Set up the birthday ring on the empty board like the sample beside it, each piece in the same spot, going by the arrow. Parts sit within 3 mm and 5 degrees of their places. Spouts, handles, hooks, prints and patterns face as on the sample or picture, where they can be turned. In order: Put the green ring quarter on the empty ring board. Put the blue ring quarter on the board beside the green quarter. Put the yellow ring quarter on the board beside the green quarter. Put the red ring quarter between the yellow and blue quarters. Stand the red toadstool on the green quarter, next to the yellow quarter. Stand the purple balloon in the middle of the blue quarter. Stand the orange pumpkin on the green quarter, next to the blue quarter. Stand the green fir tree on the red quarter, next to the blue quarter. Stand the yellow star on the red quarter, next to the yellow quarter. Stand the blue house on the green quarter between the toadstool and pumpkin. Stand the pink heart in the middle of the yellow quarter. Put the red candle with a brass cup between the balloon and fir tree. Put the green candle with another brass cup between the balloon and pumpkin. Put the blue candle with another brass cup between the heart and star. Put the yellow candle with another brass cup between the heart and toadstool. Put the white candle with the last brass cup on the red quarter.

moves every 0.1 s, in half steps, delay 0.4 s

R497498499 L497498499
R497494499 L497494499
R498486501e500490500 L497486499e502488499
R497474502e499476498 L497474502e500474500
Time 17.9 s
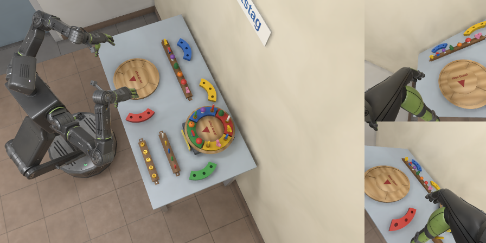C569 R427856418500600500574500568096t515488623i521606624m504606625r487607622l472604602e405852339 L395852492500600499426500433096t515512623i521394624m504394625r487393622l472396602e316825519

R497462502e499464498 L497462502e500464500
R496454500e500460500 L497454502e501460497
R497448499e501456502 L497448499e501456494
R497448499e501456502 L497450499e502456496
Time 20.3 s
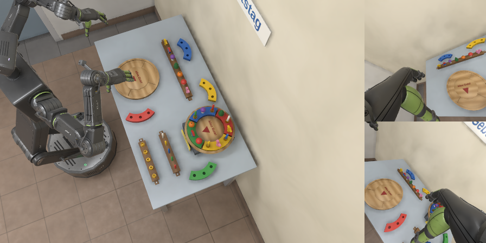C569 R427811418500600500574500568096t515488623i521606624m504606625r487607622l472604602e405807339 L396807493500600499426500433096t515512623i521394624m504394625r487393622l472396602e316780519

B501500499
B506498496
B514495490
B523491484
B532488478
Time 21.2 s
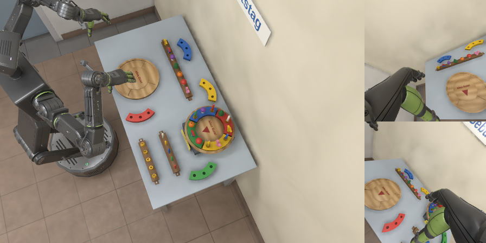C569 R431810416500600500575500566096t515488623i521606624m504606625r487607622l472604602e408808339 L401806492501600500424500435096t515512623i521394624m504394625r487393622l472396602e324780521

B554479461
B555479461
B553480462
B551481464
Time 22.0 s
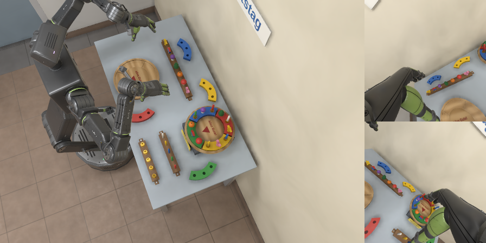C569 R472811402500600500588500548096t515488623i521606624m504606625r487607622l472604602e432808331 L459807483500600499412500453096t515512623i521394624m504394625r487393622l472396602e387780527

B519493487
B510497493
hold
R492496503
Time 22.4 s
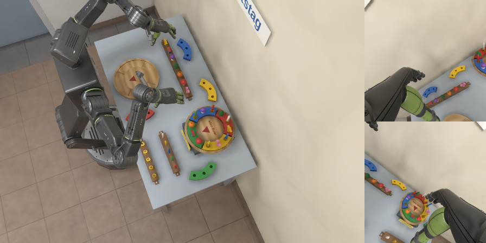C569 R488811393500600500592500540096t515488623i521606624m504606625r487607622l472604602e441808327 L482807475500600500408500461096t515512623i521394624m504394625r487393622l472396602e415780526

hold
hold
hold
hold
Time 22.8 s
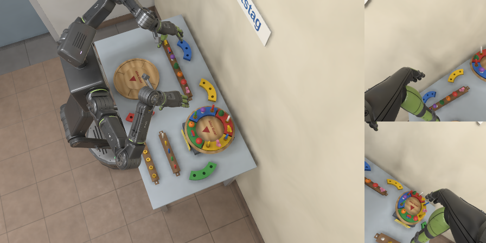C569 R492811391500600500593500538096t515488623i521606624m504606625r487607622l472604602e444807325 L489807472500600500407500464096t515512623i521394624m504394625r487393622l472396602e423780526

hold
hold
hold
hold
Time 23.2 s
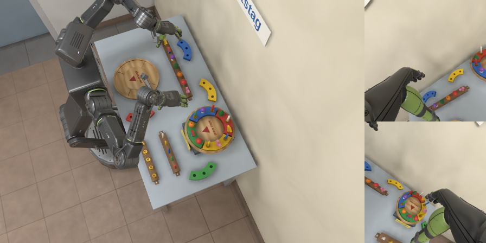C569 R492811391500600500593500538096t515488623i521606624m504606625r487607622l472604602e444808325 L488807472500600499407500464096t515512623i521394624m504394625r487393622l472396602e423780525

hold
Ri501500500r500492501l500499501
Ri502500500m501500500r500462496l502480507
Rm502500500r502437471l505448498
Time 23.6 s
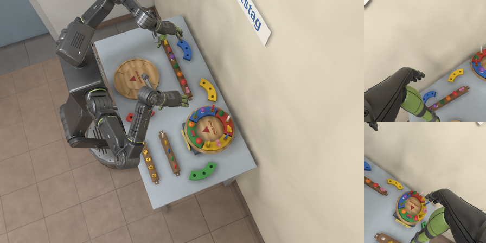C569 R492811391500600500593500538096t515488623i521606624m504606625r487607622l472604602e444808325 L488807472500600499407500464096t515512623i521394624m504394625r487393622l472396602e423780525

Ri502500500m502500500r502445450l507437471
Rr502472451l505457452
Rr501495472 L497498502
Rl500500481
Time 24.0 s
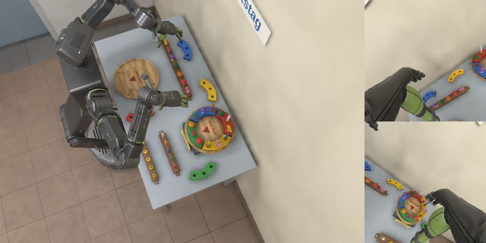C569 R492811391500600500593500538096t515488623i522605624m504606625r487594623l472600605e444808325 L488807472500600499407500464096t515512623i521394624m504394625r487393622l472396602e423780525

Rr500501497
R499502498500504500500t500511501i500485501m500488500r500500498
R501508494500510500500t500512501
R505516490500516500500t500513501i500487500m500488500
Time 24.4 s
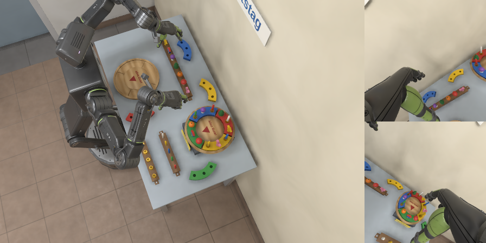C569 R492811391500600500593500538096t515488623i524605624m506606625r490540570l478538565e444808325 L488807472500600499407500464096t515512623i521394624m504394625r487393622l472396602e423780525

R509524485500520500500t500512500i500497500m500488500
R514534477499528498500t500506500i500495500m500495500
R520546469499538498500t500505500m500495500
R526556463499546498500t500503500i500498500l501501499
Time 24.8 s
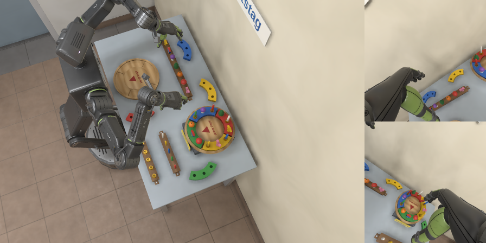C569 R492812390500600500594500534084t515496624i524593626m506597625r490540567l478539560e443808325 L488807472500600499407500464096t515512623i521394624m504394625r487393622l472396602e423780525

R532566457499552498500t500511500i500496500m500494499r500500498l501501498
R534570453499554498500t500503500i500498500m500498500r500500499l500500499
R536576447499554498500t500509500i500494500m500495500r500500498l500500498
R539582445499554498500t500496500i500501500m500501500r500500501l500500501
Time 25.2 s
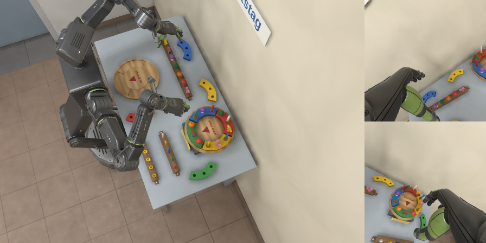C569 R496820385500600500599500514066t515506624i524587625m506588625r490540566l478538560e442812324 L488807472500600499407500464096t515512623i521394624m504394625r487393622l472396602e423780525

R541588441499554498500
R544592438499552498500t500494500
R545596437499550498500
R547596436499546498500
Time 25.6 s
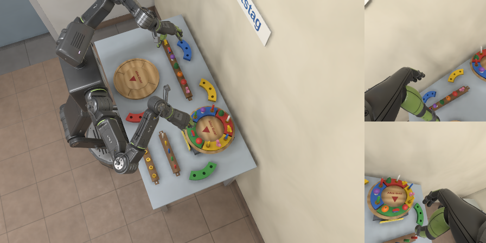C569 R504836374501600500596499474056t515513624i524583625m506584625r490540565l478539559e441818322 L488807472500600499407500464096t515512623i521394624m504394625r487393622l472396602e423780525

R546596438499540498500
R545596439499534498500
R545600439499530498500
R543602440500526500500
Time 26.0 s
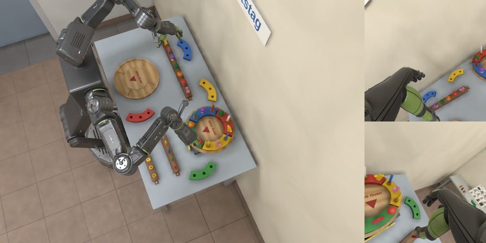C569 R515857360501600499579499438061t515509625i524585626m506585625r490540566l478539560e440822322 L488807472500600499407500464096t515512623i521394624m504394625r487393622l472396602e423780525

R541602444500520500500
R536598452499514498500
R531586462501510497500
R521572473501506497500
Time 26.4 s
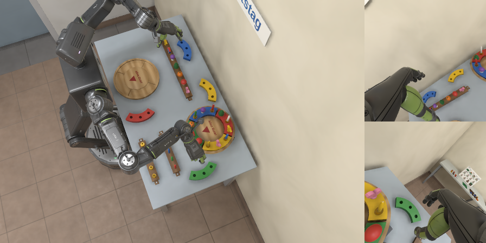C569 R525879346500600499559499419061t515509625i524585625m506585625r490540566l478539560e445822324 L488807472500600499407500464096t515512623i521394624m504394625r487393622l472396602e423780525

R513558483499504498500
R508544490
R504534495
R500524500
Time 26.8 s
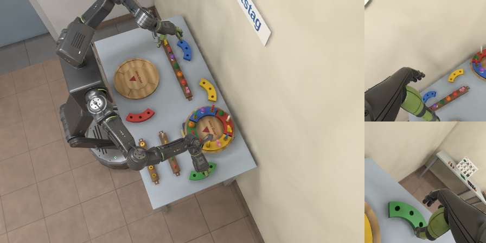C569 R533901335500600499549499413061t515509625i524585625m506585625r490540566l478539560e454824330 L488807472500600499407500464096t515512623i521394624m504394625r487393622l472396602e423780525

R498518501
R498512501
hold
hold
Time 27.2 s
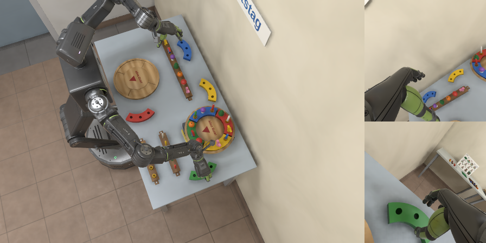C569 R536912332500600498547498412061t515509625i524585625m506585625r490540566l478539560e458827334 L488807472500600499407500464096t515512623i521394624m504394625r487393622l472396602e423780526

hold
hold
hold
R495494503
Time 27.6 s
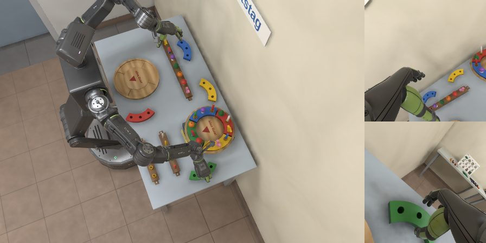C569 R536916332501600498547498412061t515509625i524585625m506585625r490540566l478539560e459828335 L488807472500600499407500464096t515512623i521394624m504394625r487393622l472396602e423780525

R495492503
hold
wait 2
R500504500502502499500
R500512500
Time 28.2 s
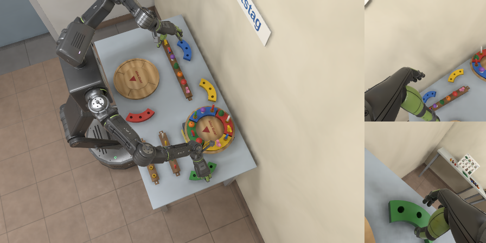C569 R536915332501600498547498412061t515509625i524585625m506585625r490540566l478539560e459828335 L488807472500600499407500464096t515512623i521394624m504394625r487393622l472396602e423780525

R498518501
R498520501
R498516501
R497512502
hold
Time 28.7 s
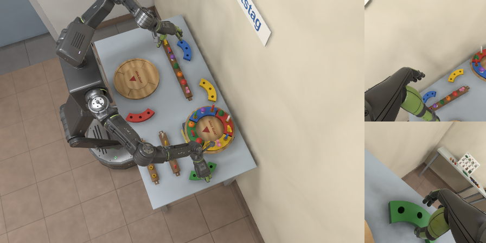C569 R536917332501600499546499411061t515509625i524585625m506585625r490540566l478539560e460828335 L488807472500600499407500464096t515512623i521394624m504394625r487393622l472396602e423780525

R497500499
hold
hold
R498496504501500502500t500506500i500494500m500494500
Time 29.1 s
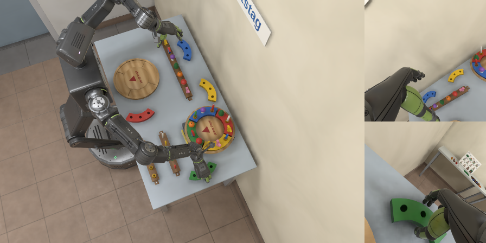C569 R536921332501600499546499411061t515509625i524585625m506585625r490540566l478539560e461830337 L488807472500600499407500464096t515512623i521394624m504394625r487393622l472396602e423780525

R499496506t500502500i500499500m500499500
Rt500508500i500497500m500497500r500500499l500500499
Rt500504500i500495500m500495500r501500500l501500500
Ri500495500m500495500r501500500
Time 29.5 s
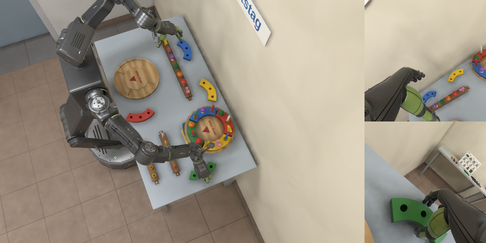C569 R536922332501600499546499411061t515509625i524585625m506585625r490540566l478539560e461830337 L488807472500600499407500464096t515512623i521394624m504394625r487393622l472396602e423780525

Rt500504500i500495500m500495500r500500501
Rt500504500i500495500m500495500r499500500
Rt500499500
Rt500505499m500498499r500500499l500500499
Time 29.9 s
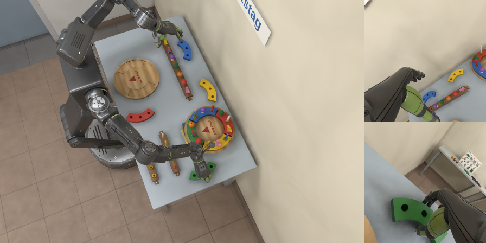C569 R536922333500600500546500411051t515515625i524581626m506581625r490540566l478539559e461830337 L488807472500600499407500464096t515512623i521394624m504394625r487393622l472396602e423780525

R497492502t501513498i499495499m500496499r500500497l500500497
R497472502t501520496i499494498m500495498
R498442501t501518497m500494499r500500497
R497394499t501518496i499490498m500491498r500500497l501501498
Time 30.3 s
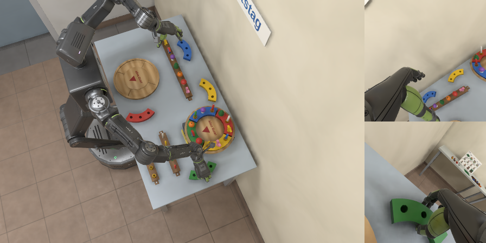C569 R536922333500600500546500411046t515515625i524576626m506576625r490540566l479539560e461830337 L488807472500600499407500464096t515512623i521394624m504394625r487393622l472396602e423780525

R498350501t501517497l501501498
R498310504r500500497l501501498
R493292519498496501500i499490499r500500497l500500498e471464480
R474334587498484501500e486466492
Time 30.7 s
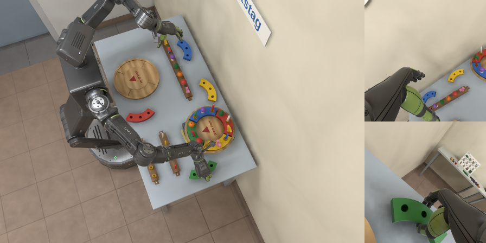C569 R536913333500600500546500411043t515518624i524576625m506577625r490540563l479539557e459828335 L488807472500600499407500464096t515512623i521394624m504394625r487393622l472396602e423780525

R453402660500470500500r500501497l500500498e507474507
R439466702498454501500e524482520
R429508716499438503500e534486528
R417532711501424502500r500501499l500501499e536490532
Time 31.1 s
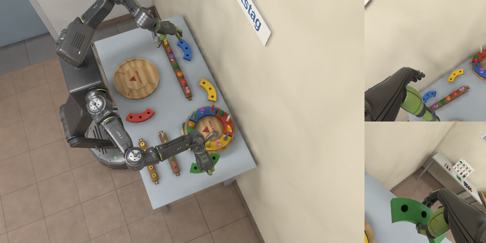C569 R535873336501600499548499413043t515518624i524576625m506576625r490540560l479540554e451821328 L488807472500600499407500464096t515512623i521394624m504394625r487393622l472396602e423780526

R407538703501412502500e539492537
R401536681501404502500e534498533
R400534661502400503500r499501499l500501499e530498533
R399530640504400502500
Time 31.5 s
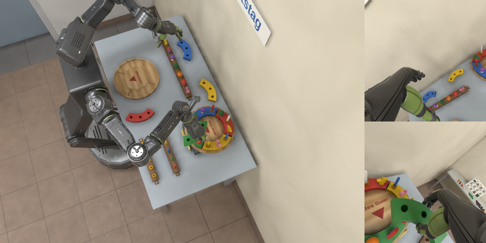C569 R522868379501600498578498437043t515518624i524576625m506576625r490541557l479540552e455816331 L488807473500600499407500463096t515512623i521394624m504394625r487393622l472396602e423780526

R399528621504402502500
R396526606502400503500
R398524594501400502500e519502526
R396524586501400502500e522496529
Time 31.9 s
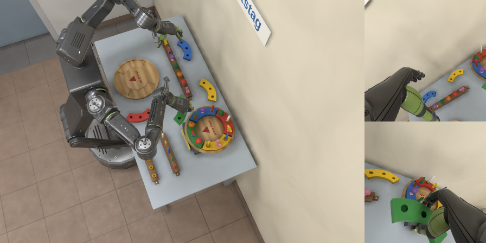C569 R502876416502600499600498503043t515518624i524576625m506576625r490542556l478542551e462815339 L488807472500600499407500464096t515512623i521394624m504394625r487393622l472396602e423780525

R396522579502400503500e525496536
R397522569502400503500e527492544
R398520563501400502500e534480563
R398518559501400502500e539472582
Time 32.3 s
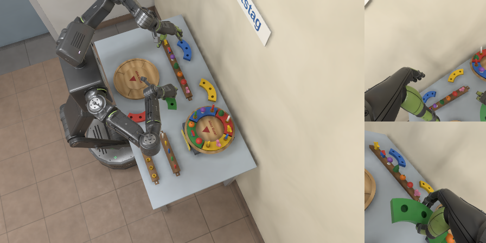C569 R481881437501600500572499570043t515518624i524576625m506576625r490542556l478542551e467816344 L488807472500600499407500464096t515512623i521394624m504394625r487393622l472396602e423780525

R399518553502402503500e537470597
R405518547502406503500e533494599
R409516542501410502500e530534594
R408516541501408502500e528556598
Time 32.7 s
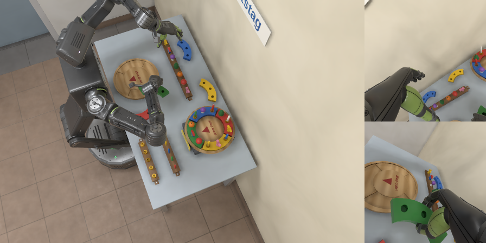C569 R460886452500600500506500600043t515518624i524576625m506576625r490542556l478542551e473813354 L488807472500600499407500464096t515512623i521394624m504394625r487393622l472396602e423780525

R404520538502404503500e519562618
R405522537502402503500e509564629
R405526537501402502500e494564638
R409532535503402501500e476558644
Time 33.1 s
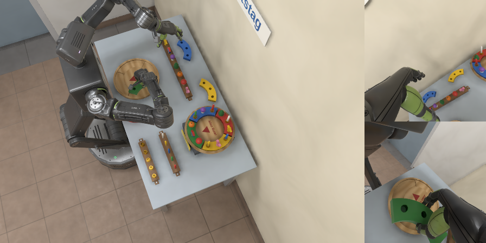C569 R440890461499600500440499580043t515518624i524576625m506576625r490542556l478542551e481813375 L488807473500600499407500464096t515512623i521394624m504394625r487393622l472396602e423780525

R412542533503404501500e458554646
R424554528503416501500e445564628
R435566521500430500500e439594594
R461560510502456499500e452588548
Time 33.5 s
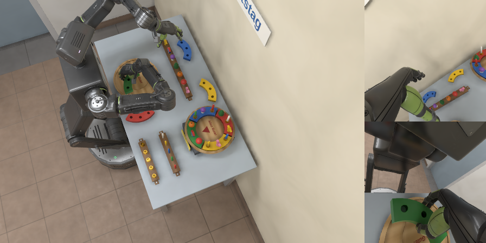C569 R420895470497600500402497519043t515518624i524576625m506576625r490542556l478542551e483826402 L488807472500600499407500464096t515512623i521394624m504394625r487393622l472396602e423780525

R485546502e473566510
R499528498502498499500e488540496
R501508497500500500500
hold
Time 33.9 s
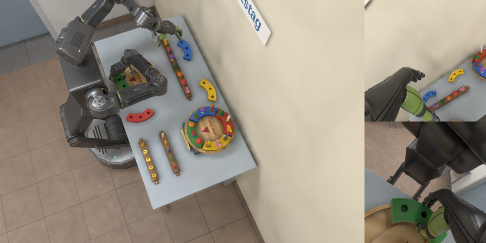C569 R404908476497600499408496462043t515518624i524576625m506576625r490542556l478542551e473841430 L488807473500600499407500464096t515512623i521394624m504394625r487393622l472396602e423780525

hold
hold
hold
hold
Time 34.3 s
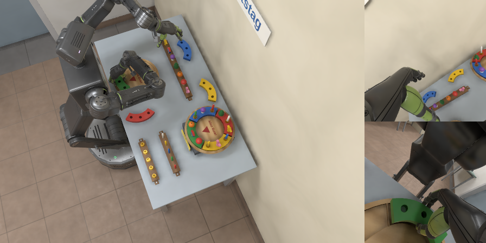C569 R404913476497600499409497458043t515518624i524576625m506576625r490542556l478542551e469851431 L488807473500600499407500464096t515512623i521394624m504394625r487393622l472396602e423780525

R500500496
hold
hold
hold
hold
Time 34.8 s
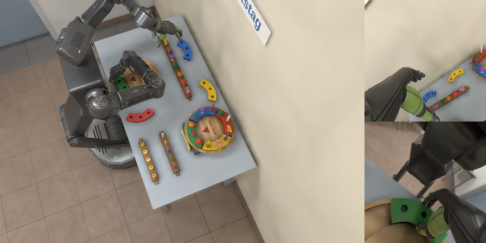C569 R404913476497600499409497458043t515518624i524576625m506576625r490542556l478542551e469851431 L488807473500600499407500464096t515512623i521394624m504394625r487393622l472396602e423780525

R500500500502502499500e499512494
R500504500e498518489
R499508498e496520490
R497508499e496518493
R497508499e495522491
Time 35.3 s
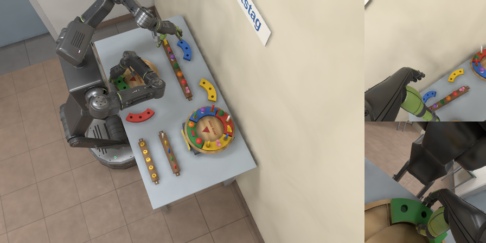C569 R404913475497600499409497458043t515518624i524576625m506576625r490542556l478542551e469851430 L488807473500600499407500464096t515512623i521394624m504394625r487393622l472396602e423780525

R499508498e495522491
R499510498502500499500e495520491
R499508498e493518493
R497506499e493518493
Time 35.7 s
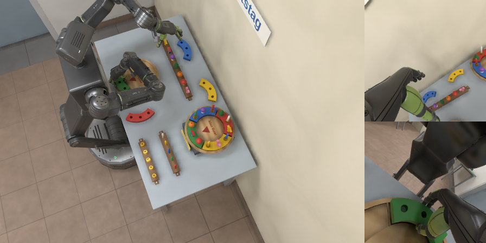C569 R404915476497600500409497459043t515518624i524576625m506576625r490542556l478542551e468855429 L488807473500600499407500464096t515512623i521394624m504394625r487393622l472396602e423780525

R497504499e494516494
hold
hold
hold
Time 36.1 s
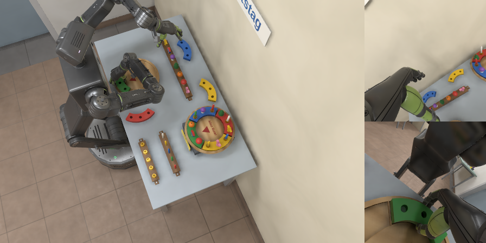C569 R404918476497600501409498459043t515518624i524576625m506576625r490542556l478542551e467860427 L488807473500600499407500464096t515512623i521394624m504394625r487393622l472396602e423780525

Li501500500r500505501
Lm501500500r500528499l501515506
Li502500500m502500500r501560478l505546502
Lr502559452l507564478
Lr503536447l506548454
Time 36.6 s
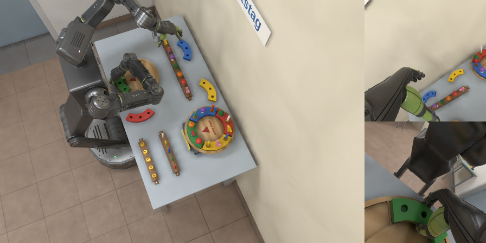C569 R404918476497600501409498459043t515518624i524576625m506576625r490542556l478542551e466862427 L488807473500600499407500464096t515512623i521394624m504394625r487393622l472396602e423780525

Lr502509465l503521458
Ll500500478
Ll501500495
Rt501511499i500494500m500495499 L498500501t500491501i501513501m500509500l501499496
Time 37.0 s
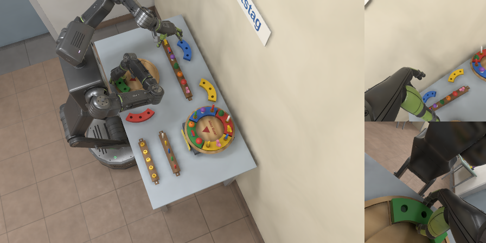C569 R404918476497600501409498459043t515518624i524576625m506576625r490542556l478542551e466862427 L488807473500600499407500464096t515512623i523394624m506394625r490457589l477453595e423780525

Rt500502500i500499500m500499500e497508495 L500508504t500488501i501515501m500512500l501500497
R499496498t500498500i500502500m500502500 L502516511t500487501i500513500m500512500
R499494498t500497500i500504500m500504500e494516494 L504524518t500488500i500509500m500512500
R499492498t500493500i500508500m500508500r500499501l500499501e493518493 L506532525t500494500i500505500m500506500
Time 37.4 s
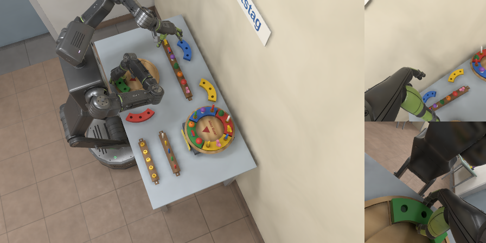C569 R404918476497600501409498459043t515518624i524576625m506576625r490542556l478542551e466862427 L488807473500600499407500464096t515512623i523395624m506394625r490460567l478462562e423780525

R497484499t500492500r500497503l500500503e495512496 L508542532t500494500i500504500m500505500
R499476498t500495500m500504500r500499506l500499504e496506498 L513556544t500498500i500501500m500501500
R499468498t500499500r500499505l501498506e496506498 L518576559t500491500i500504500m500504500r500500498l500500499
R503458498500502500500 L522588569t500498500i500501500m500501500r500500499l500499500
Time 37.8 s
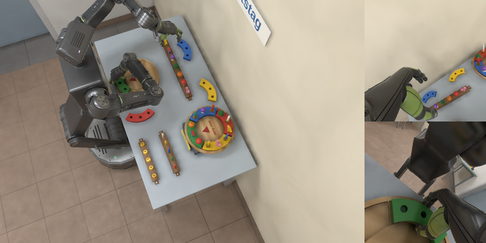C569 R404917476497600501409498459049t515514624i524579626m506579625r490542556l478542551e465864426 L489812476500600499407500464070t515496624i524412625m506410625r490460566l479461560e423782528

R513446494500510500500r500500502l500499502 L524594572502502499500t500492500i500504500m500504500r500500499l500500499
R532438487500522500500r500500502l500500502 L524596572t500503500i500498500m500501500r500500501l500500501
R557438479498536501500 L522598573501500497500e483558546
R575444473500548500500r500500502 L524598572e482554539
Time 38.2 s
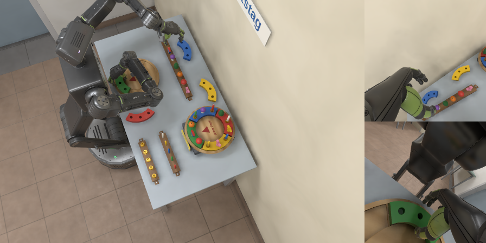C569 R404912476497600501409498459060t515509624i524584626m506584625r490540562l478540556e464866425 L493826487500600499407500463060t515490624i524416625m506413625r490460565l479461559e422790536

R579454468500552500500r500500502 L524596572t500502500
R581464467500552500500l501499501 L524596572
R579470468498554501500 L523596571
R576474467498554501500 L523598571e492552514
